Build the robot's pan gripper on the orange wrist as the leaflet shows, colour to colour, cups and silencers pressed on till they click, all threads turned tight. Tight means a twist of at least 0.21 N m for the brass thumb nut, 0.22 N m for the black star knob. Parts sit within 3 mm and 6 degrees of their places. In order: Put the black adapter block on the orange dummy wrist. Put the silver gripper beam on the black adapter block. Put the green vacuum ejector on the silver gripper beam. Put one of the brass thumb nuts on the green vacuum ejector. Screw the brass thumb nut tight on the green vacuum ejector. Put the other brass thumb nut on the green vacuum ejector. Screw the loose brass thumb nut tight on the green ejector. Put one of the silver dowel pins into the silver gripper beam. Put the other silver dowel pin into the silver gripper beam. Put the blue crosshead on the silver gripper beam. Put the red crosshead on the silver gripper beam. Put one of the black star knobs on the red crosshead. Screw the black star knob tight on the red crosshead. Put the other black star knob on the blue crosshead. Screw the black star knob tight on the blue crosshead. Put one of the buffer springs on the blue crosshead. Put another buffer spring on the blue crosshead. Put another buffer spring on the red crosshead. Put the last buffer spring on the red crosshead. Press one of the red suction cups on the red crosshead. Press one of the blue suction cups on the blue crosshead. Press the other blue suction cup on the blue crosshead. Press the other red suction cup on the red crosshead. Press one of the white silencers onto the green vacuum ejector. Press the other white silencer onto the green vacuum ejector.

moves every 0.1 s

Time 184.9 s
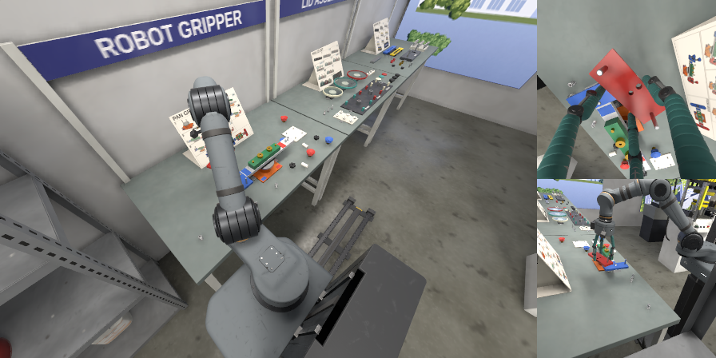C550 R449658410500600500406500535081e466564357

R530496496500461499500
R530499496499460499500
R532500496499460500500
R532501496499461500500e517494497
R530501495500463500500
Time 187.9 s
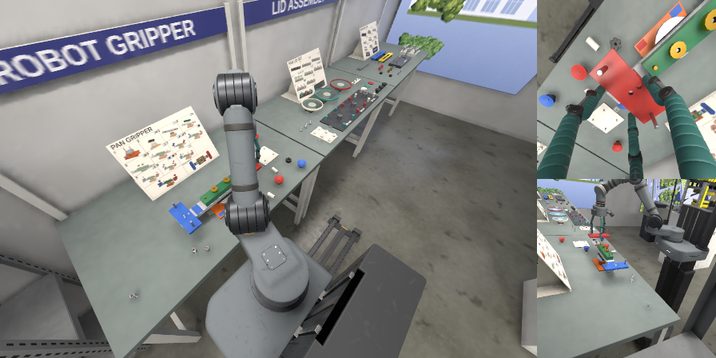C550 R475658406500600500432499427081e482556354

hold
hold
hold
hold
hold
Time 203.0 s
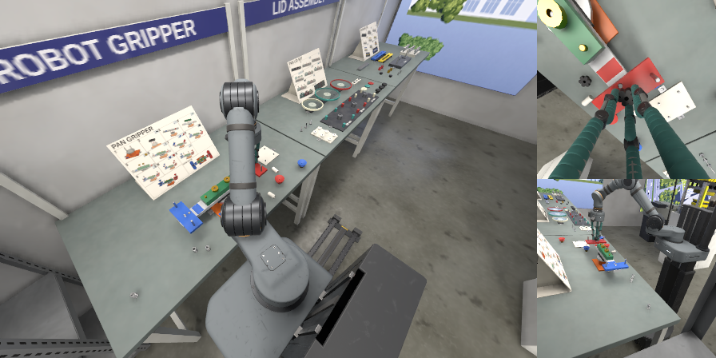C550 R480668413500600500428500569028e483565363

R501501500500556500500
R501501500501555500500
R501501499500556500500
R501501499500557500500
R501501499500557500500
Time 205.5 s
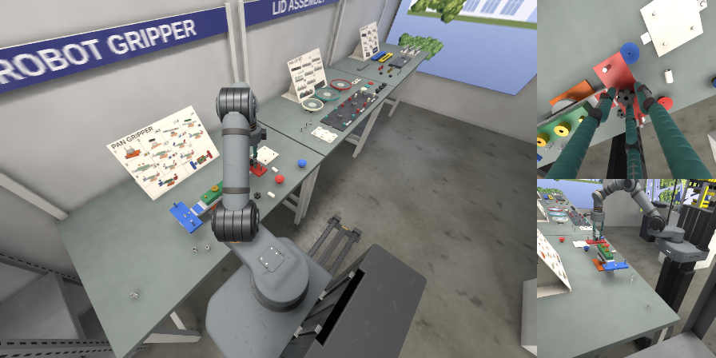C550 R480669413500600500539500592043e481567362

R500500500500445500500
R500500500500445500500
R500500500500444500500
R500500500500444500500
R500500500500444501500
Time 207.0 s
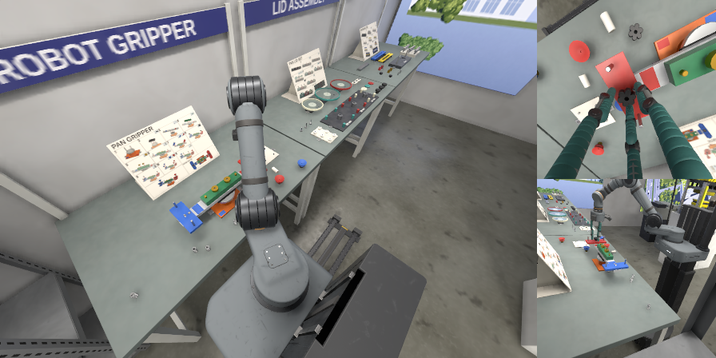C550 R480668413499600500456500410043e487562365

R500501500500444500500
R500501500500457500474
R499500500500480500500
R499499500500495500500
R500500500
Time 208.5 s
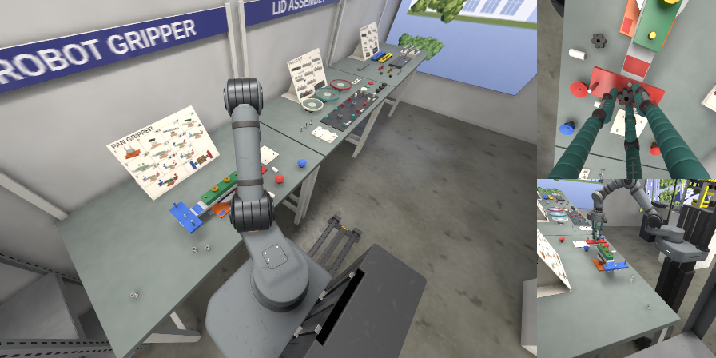C550 R480669413500600500403500478034e485563365

R500500500500559500500
R500500500500559500500
R500500500500559500500
R501500500500559500500e493506496
R501500500500559500500
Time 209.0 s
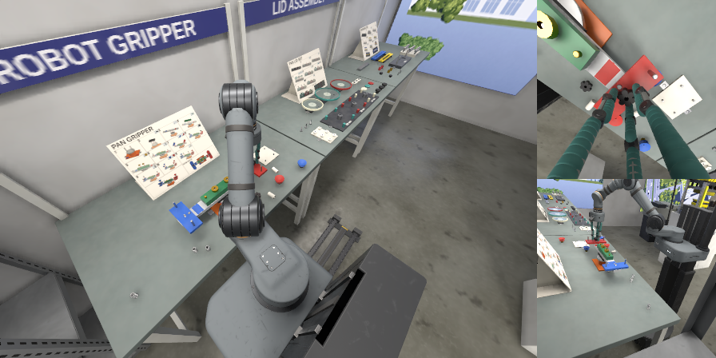C550 R480669413500600500437500578034e482565363

R500500499500559500500
R501500499500559500500
R501500499500559500500
R501500499500559500500
R501500499500559500500
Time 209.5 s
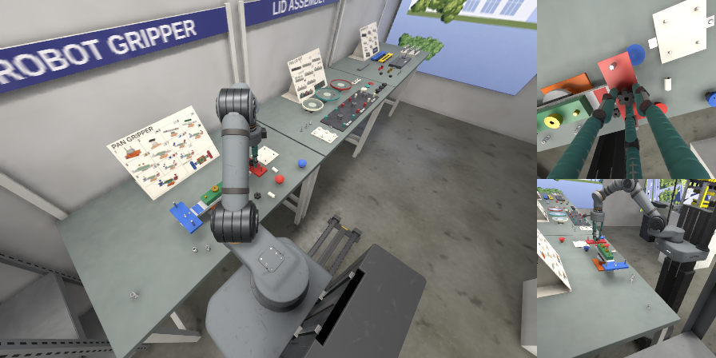C550 R480669413500600500543500590034e481567362

R501500499500559500500
R501500499500560500500
R501500499500559500500
R501500499500559500500
R501500499500546500500
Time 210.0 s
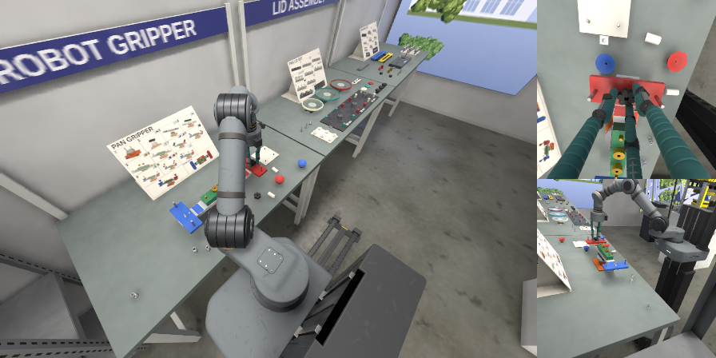C550 R480669413499600500599501512034e479570360

R501500499500522500500
hold
hold
R501499499500500500510
R501499499500500500509
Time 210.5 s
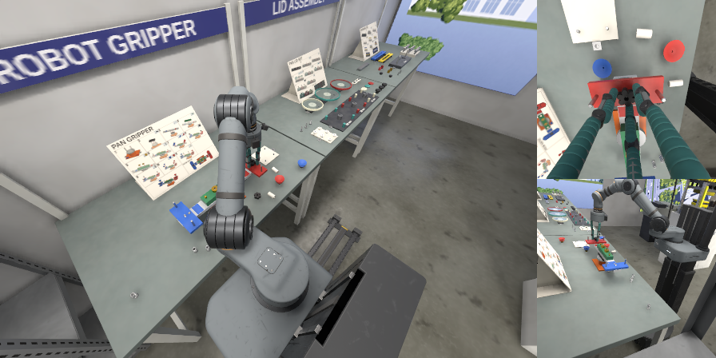C550 R480669413499600500600500491037e479571360

hold
R500500500500499500500
R499501501500495500500
R499501501500475500500
R499500500500453500500
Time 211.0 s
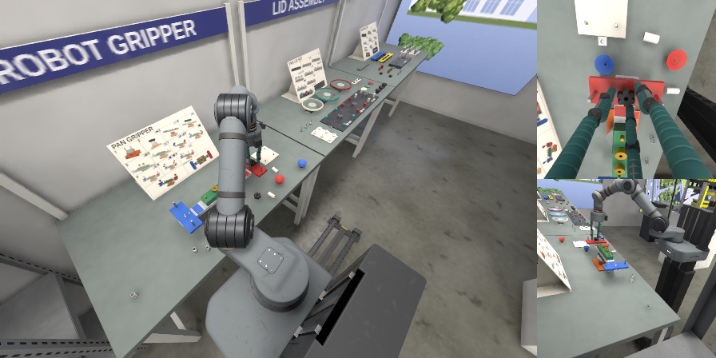C550 R480669413500600500598500518043e479570361

R500500500500443500500
R500500500500440500500
R500500500500441500500
R500500500500441500500
R500499500500442500500
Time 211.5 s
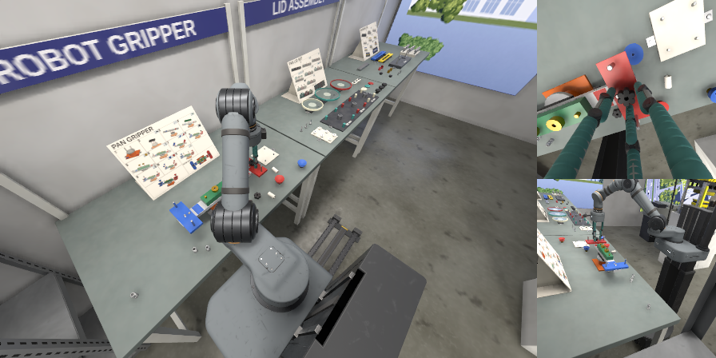C550 R480669413500600500527500596043e480567362

R500499500500442500500
R500500500500441501500
R500500500500441501500
R500500500500442500500
R500500500500441500500
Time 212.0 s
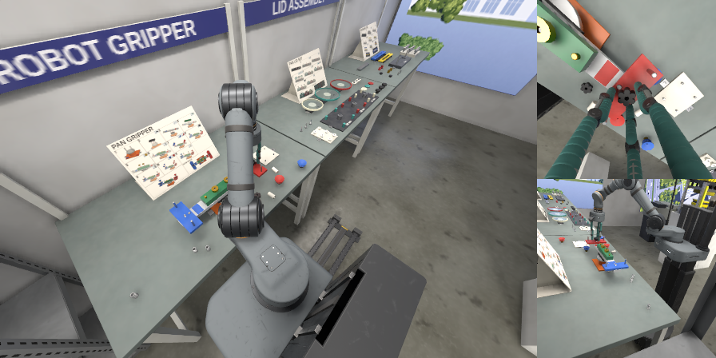C550 R480669413500600500425500566043e482565363

R500500500500442500500
R500500500500442500500
R500500500500441500500
R500500500499441500500
R500500501499442500500
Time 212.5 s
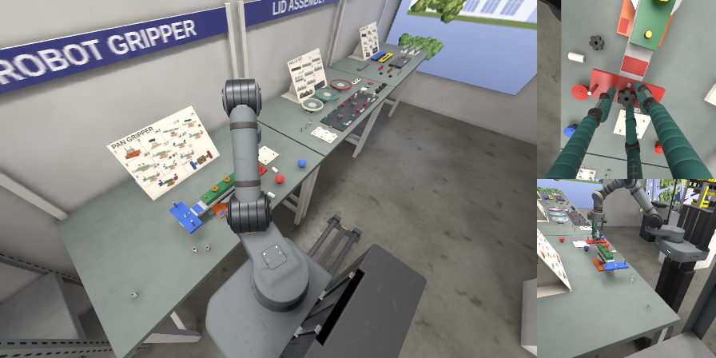C550 R480669413500600500408500462043e485563364

R500500501500442500500
R501500500500441500500
R500500499500441500500
R500500500500441500500
R500500500500446500474
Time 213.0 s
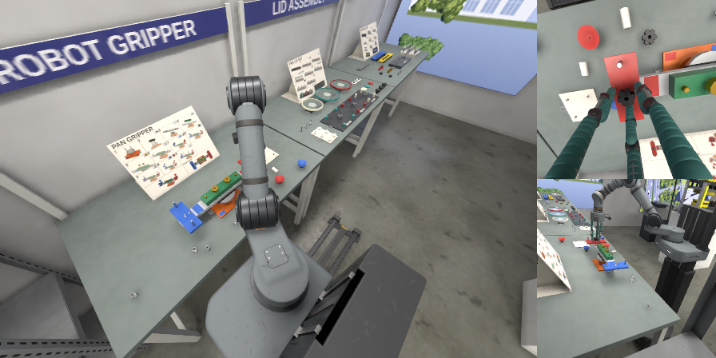C550 R480669413500600500483500401043e487562365

R500500500500466500500
R500500500500488500500
hold
hold
hold
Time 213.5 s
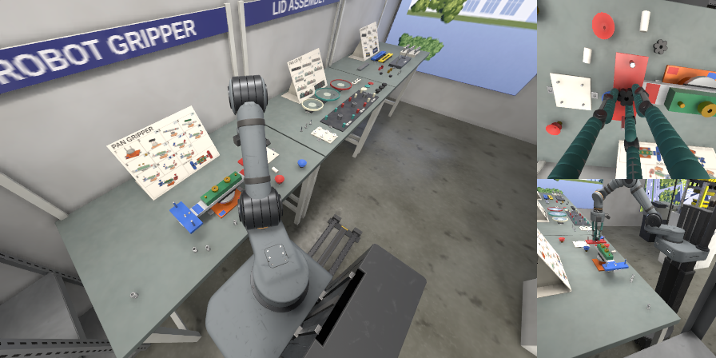C550 R480669413500600500513500401032e488562365

R500500500500504500500
R500500500500525500500
R500500500499547500500
R500500500500558501500
R500500500500559501500
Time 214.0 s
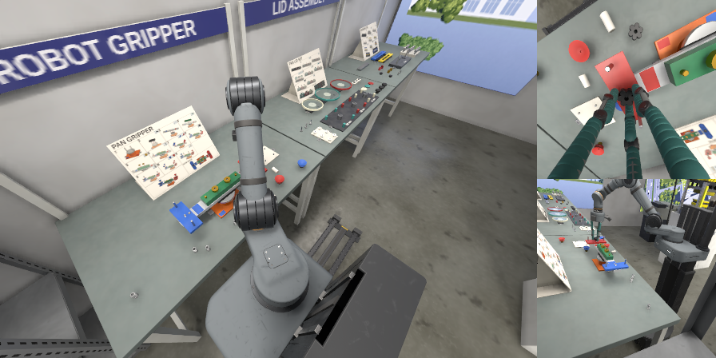C550 R480669413500600500446500416032e487562365

R500500500500559500500
R500500500500559500500
R500500500500559501500
R500500500500558500500
R500500500500558500500
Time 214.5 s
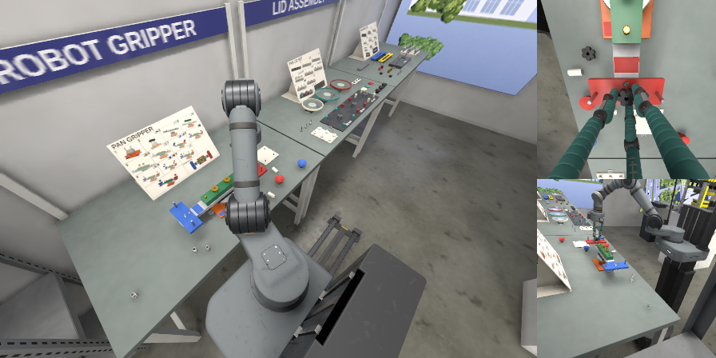C550 R480669413500600500401500512031e484564364

R501500500500560500500
R501500500500559500500
R501500500500559500500
R501500500500559500500
R501500499500559500500
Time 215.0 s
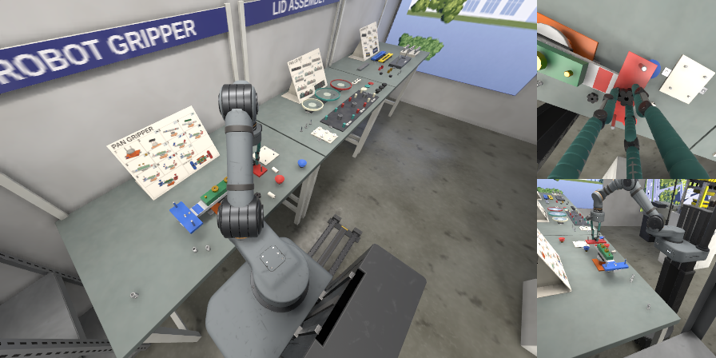C550 R480669413500600500458500591031e482565363

R501500499500559500500
R501500499500559500500
R501500499500559500500
R501500499500560500500
R501500499500559500500
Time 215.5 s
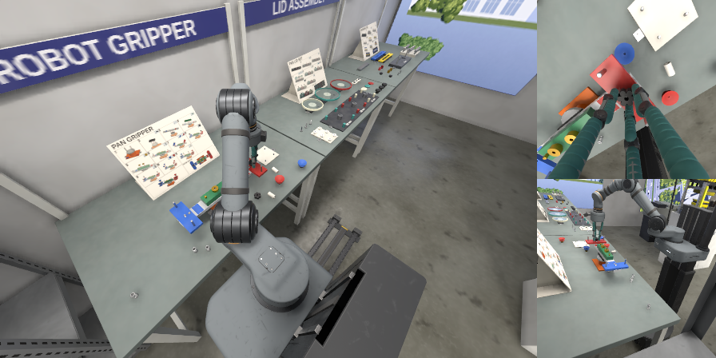C550 R480669413499600500571501570031e481568362

R501500499500558500500
R501500499500559500500
R501500499500555500500
R501500499500534500500
R501500499500512500500
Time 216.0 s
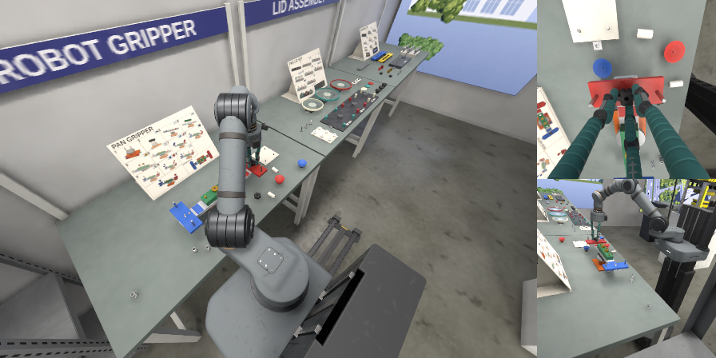C550 R480669413499600500600501493031e479570360

R501500499500502500500
hold
R501500499500500500512
hold
hold
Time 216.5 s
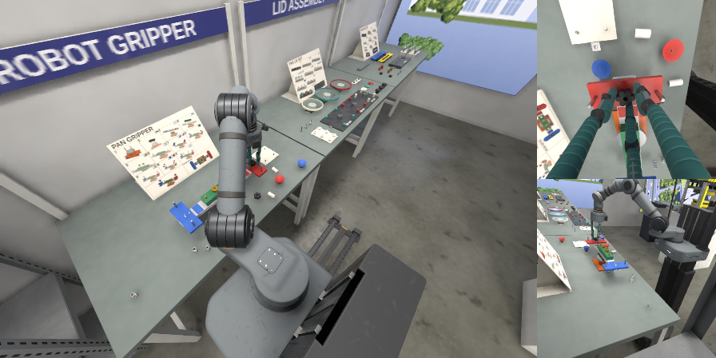C550 R480669413499600500600501490042e479570361

hold
R499500501500495500500
R499500500500474500500
R500500500500453500500
R500500500500443500500
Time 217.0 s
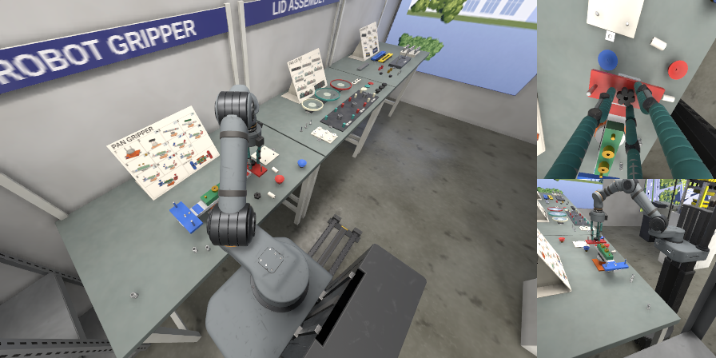C550 R480669413499600500593501537044e480569361

R500500501500441500500
R500500500500441500500
R500500500500442500500
R500500500500441500500
R500500500500441500500
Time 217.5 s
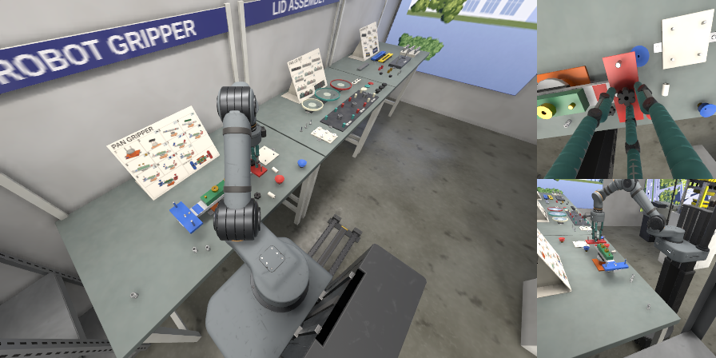C550 R480669413500600500506500600043e481567362

R500500500500441501500
R500500500500441501500
R500500500500441500500
R500500500500441500500
R500500500500441500500
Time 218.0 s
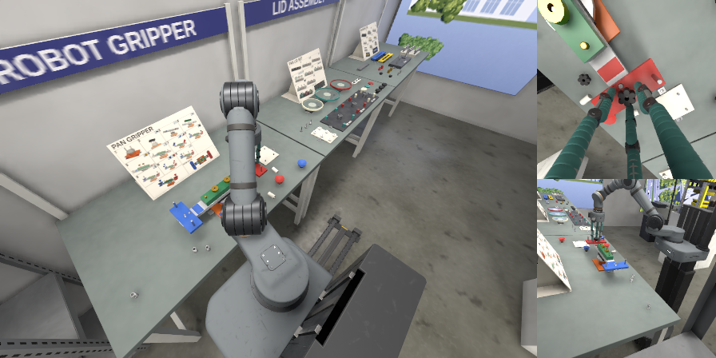C550 R480669413500600500413500549043e483564364

R500500500500441500500
R500500500500441500500
R500500500500442500500
R500500500499441500500
R500500500499441500500
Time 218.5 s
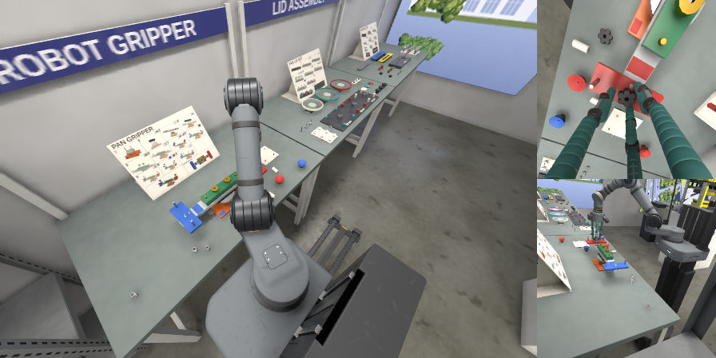C550 R480669413500600500418500442044e485563365

R500500501500441500500
R500500500500441500500
R500500499500442500500
R500500500500446500474
R500500501500465500500
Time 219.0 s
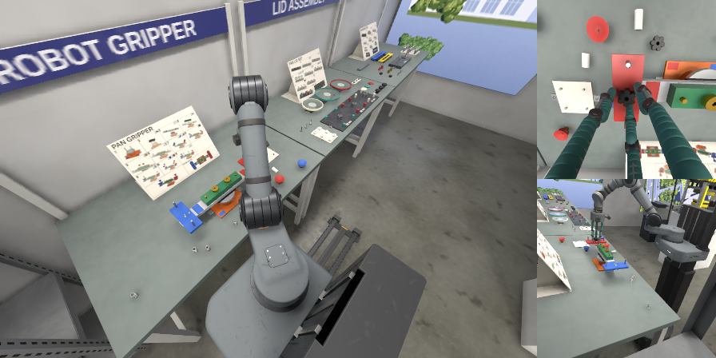C550 R480669413500600500510500400039e488562366

hold
hold
hold
hold
R500500500500504500500
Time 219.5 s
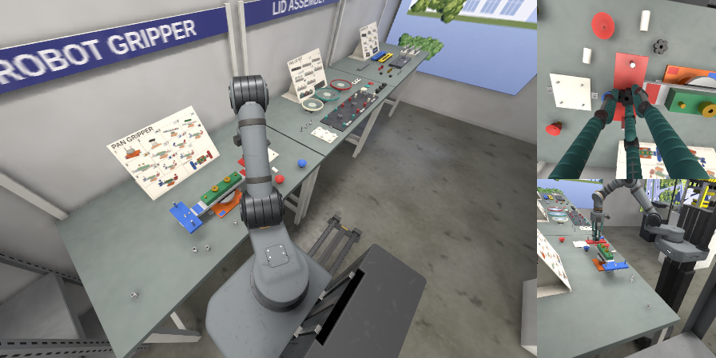C550 R480669413500600500513500401030e489562366

R500500500500525500500
R500500500500547500500
R500500500500558501500e493503498
R500500500500559501500
R500500500500558500500
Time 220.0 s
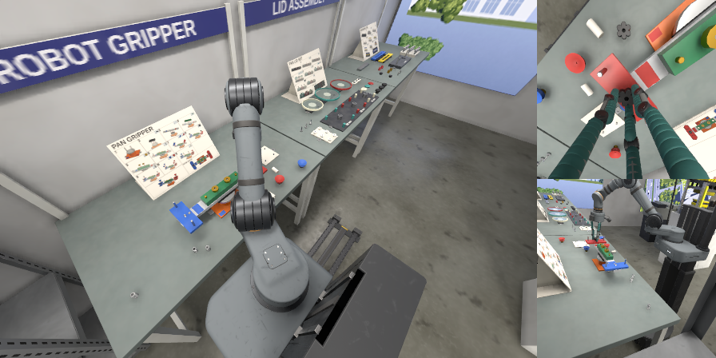C550 R480669413499600500437500423029e486563365

R500500500500559500500
R500500500500559500500
R500500500500559500500
R500500500500559500500
R500500500500559500500
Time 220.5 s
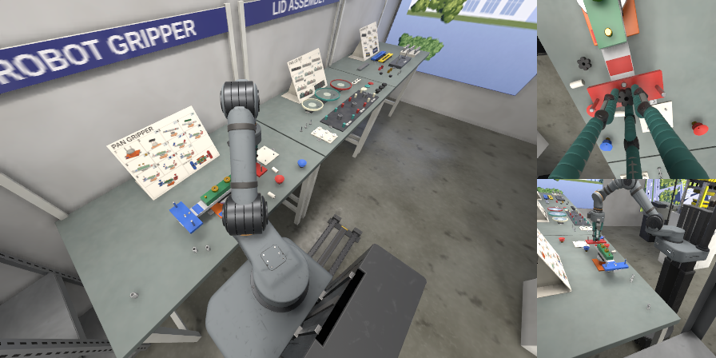C550 R480669413500600500406500534029e483564364

R501500500500558500500
R501500500500559501500
R501500500500559501500
R501500500500559500500
R501500499500560500500
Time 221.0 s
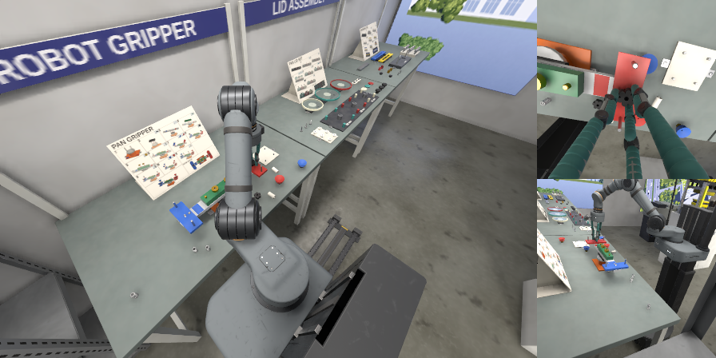C550 R480670413500600500490500599029e482566363

R501500499500559500500
R501500499500559500500
R501500499500559500500
R501500499500559500500
R501500499500559500500
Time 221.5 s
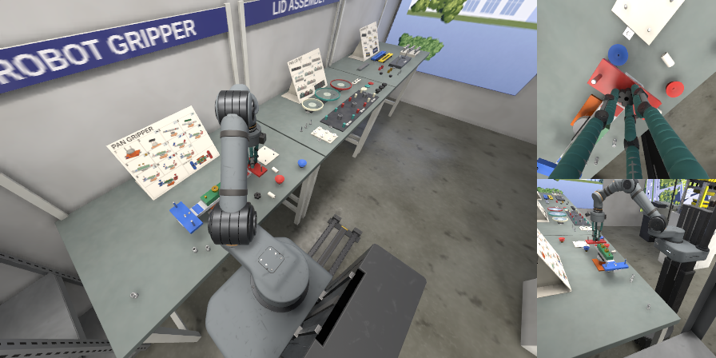C550 R480670413500600500585500553029e480569361

R501500499500559500500
R501500499500555500500
R501500499500535500500
R501500499500512500500
hold
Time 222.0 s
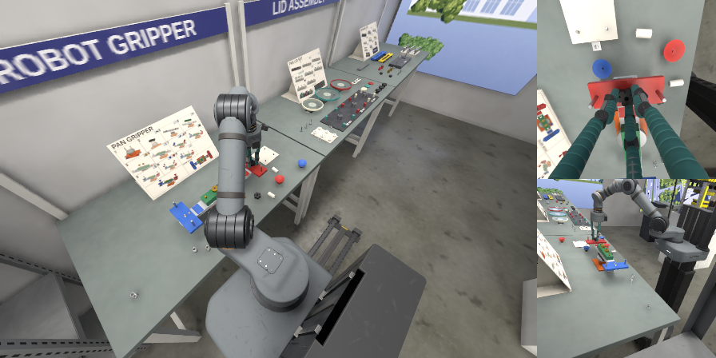C550 R480670413500600500600500491029e479570360

hold
R501500499500500500514
hold
hold
hold
hold
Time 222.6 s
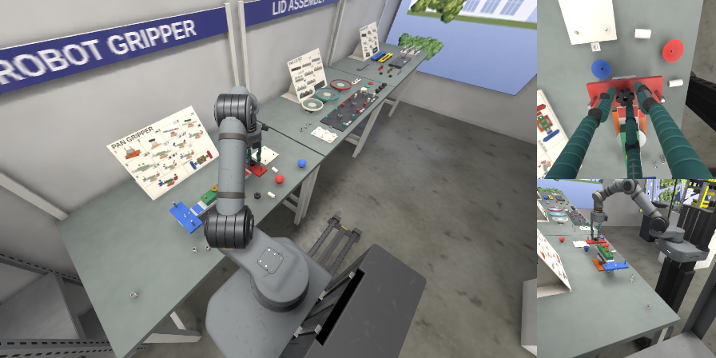C550 R480670413500600500600500490043e479570360

hold
R499500500500486500500
R500500500500462500500
R500500501500447500500
R500500501500442500500
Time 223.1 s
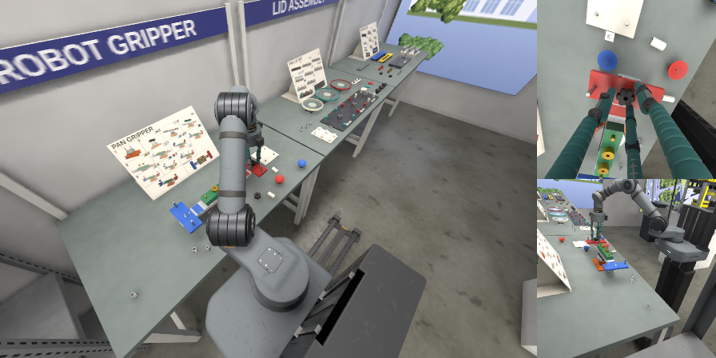C550 R480670413500600500596500527043e479569361

R500499500500441500500
R500500499500441500500
R500500500500441500500
R500500501500442500500
R500500500500442501500
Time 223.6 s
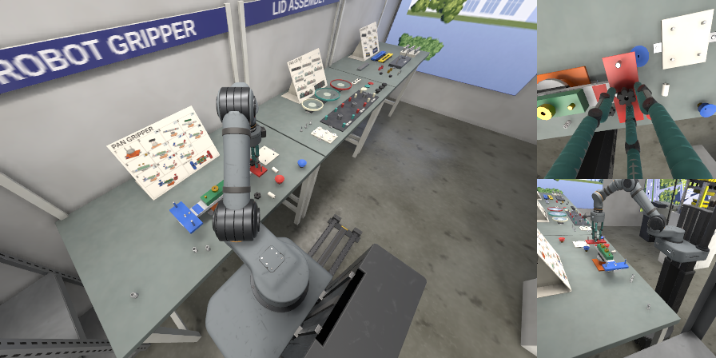C550 R480670413500600500506500600043e481567362

R500500500500442501500
R500500500500441500500
R500500500500441500500
R500500500500441500500
R500500500500442500500
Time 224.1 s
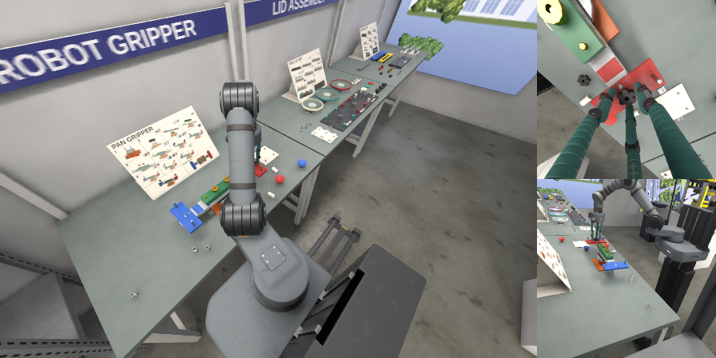C550 R480670413500600500413499550043e483564363

R500500500500442500500
R500500500499442500500
R500500500500441500500
R500500500500441500500
R500500500500441500500
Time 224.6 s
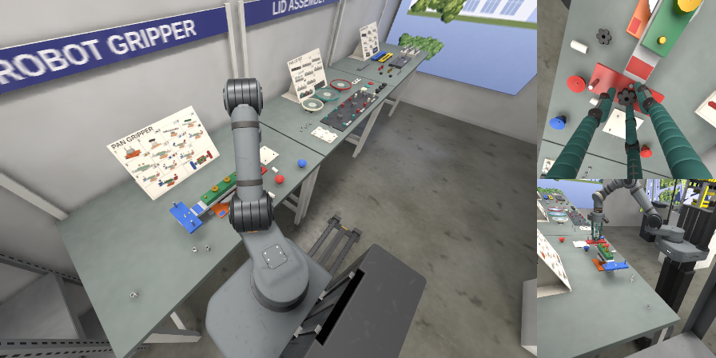C550 R480670413500600500411500454043e485563365

R500500500500441500500
R500500500500442500500
R500500500500442500500
R500500500500442500500
R500500500500442500500
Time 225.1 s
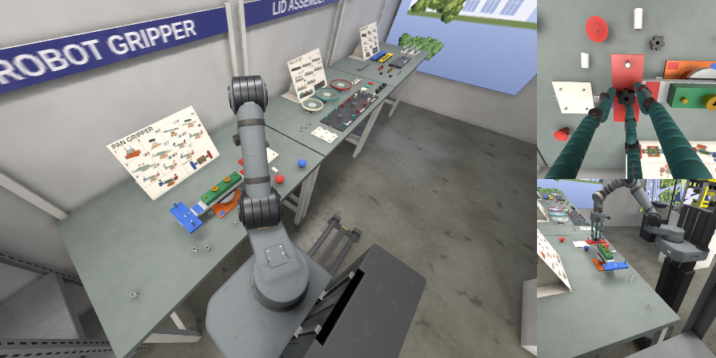C550 R480670413500600500513500401043e488562366

R500500500500441500500
R500500500500442500500
R500500500500454500474
R500500500500479500500
R500500500500495500500
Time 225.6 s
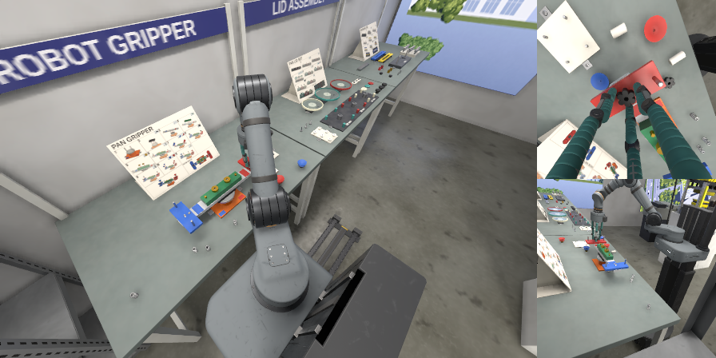C550 R480670413499600500584501446036e491562366

hold
hold
hold
R500500500500514500500
R500500500500537500500
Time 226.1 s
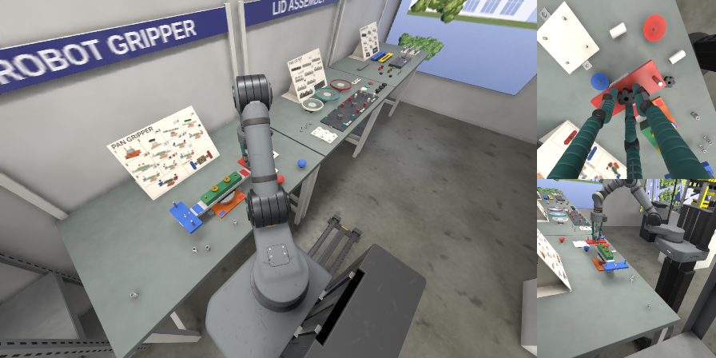C550 R480670413499600500579501439034e490562366

R500500500500553500500
R500500500499559500500
R500500500499559500500
R500500500500559500500
R500500500500559500500
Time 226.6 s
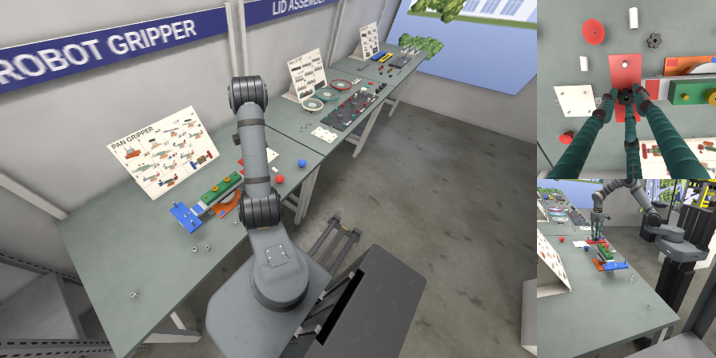C550 R480670413500600500496500400034e488562366

R500500500500559501500e493503497
R500500500500558501500
R500500500500559500500
R501500500500559500500
R501500500500559500500
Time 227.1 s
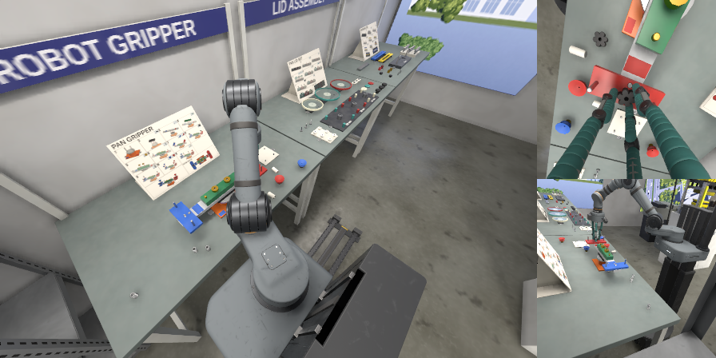C550 R480670413500600500404500472034e484564365

R501500500500558500500
R501500500500559500500
R501500500500559500500
R501500499500559500500
R501500499500559500500
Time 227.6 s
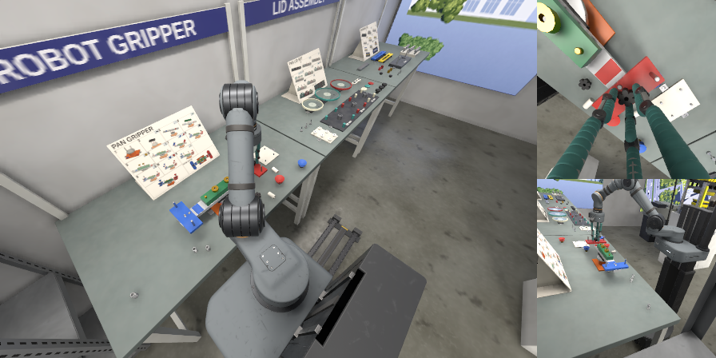C550 R480670413500600500433500574034e483565363

R501500499500559500500
R501500499500546500500
R501500499500522500500
hold
hold
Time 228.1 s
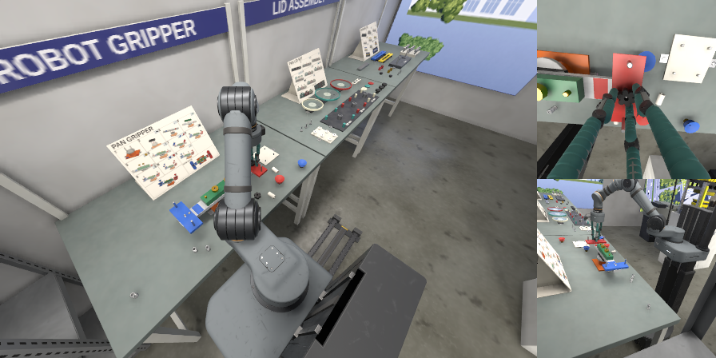C550 R480670413499600500491500600034e481567362

R501500499500513500500
R501500499500526500500
R501500499500531500500
R501500499500532500500
R501500499500532500500
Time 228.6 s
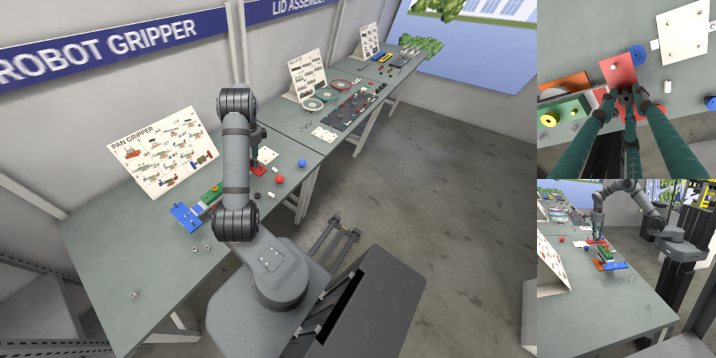C550 R480670413499600500528500596034e481568362

R501500499500531500500
R501500499500531500500
R501500499500532500500
R501500499500531500500
R501500499500530500500
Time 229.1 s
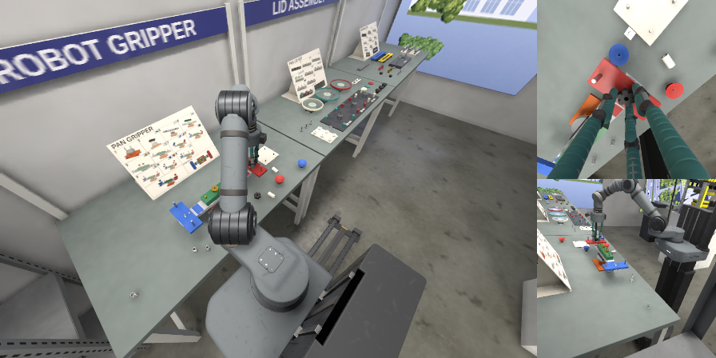C550 R480670413499600500577500564034e480569361

R501500499500520500500
hold
hold
R501500499500502500511
hold
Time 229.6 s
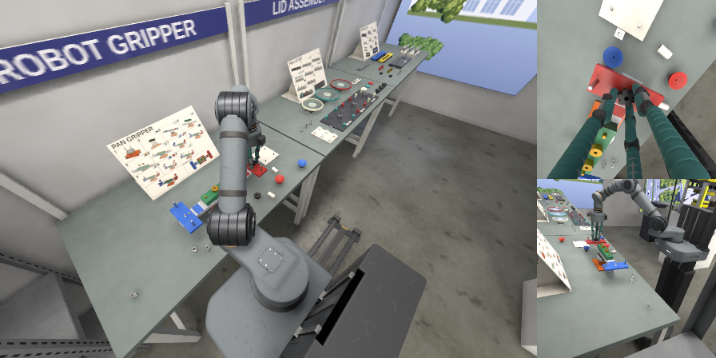C550 R480670413499600500589501546034e480569361

hold
hold
hold
hold
hold
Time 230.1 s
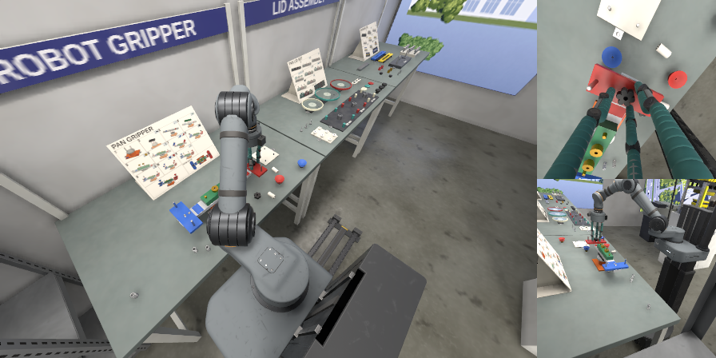C550 R480670413499600500590501544045e480569361

hold
R500486499
R500473497500498500497
R502475492500486500500
R503485485499473500500
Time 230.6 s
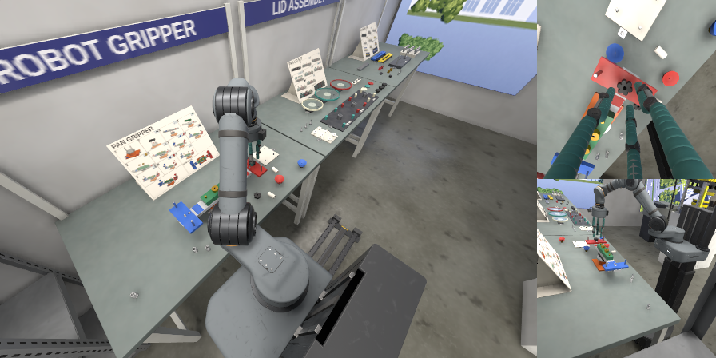C550 R481661411499600500582500557045e480564358

R504494481499466500500
R505498479500463499500
R505500478500462499500
R504501478499461500500
R504504479499460500500
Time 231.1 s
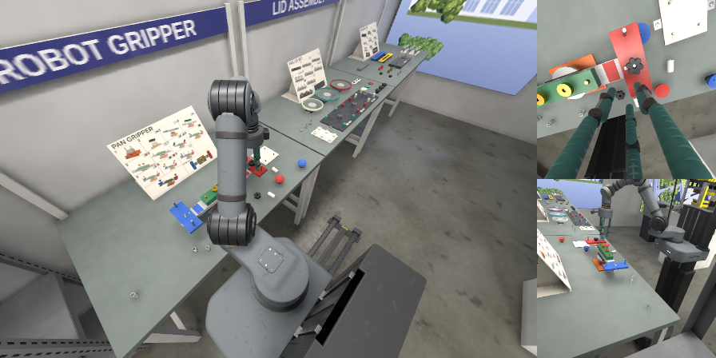C550 R483660399500600501524500597042e481557349

R505508480499461500500
R505517478499462500500
R505526476499463499500
R504534478500467499500
R503536482500472500500
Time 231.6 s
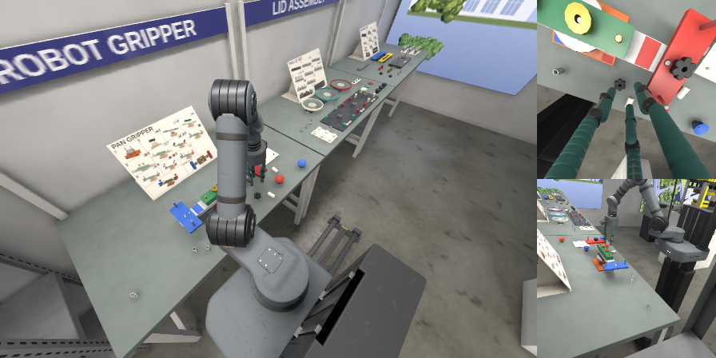C550 R486673387500600500457500591042e482556347

R503532486499478500500
R502526490500483500500
R501518493500488500500
R501510495500492500500
R501504498
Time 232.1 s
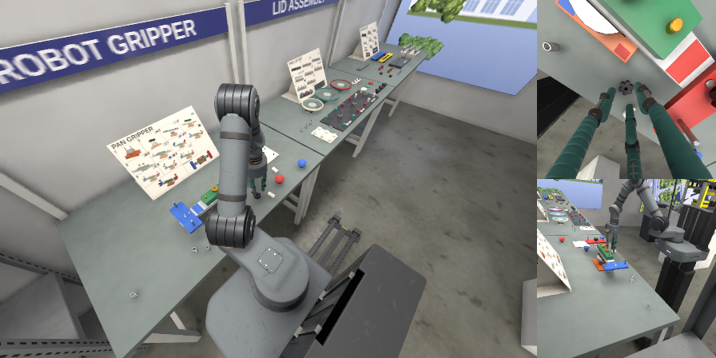C550 R487684383500600500436500577042e483560352

hold
hold
hold
hold
R500509500
R500518500
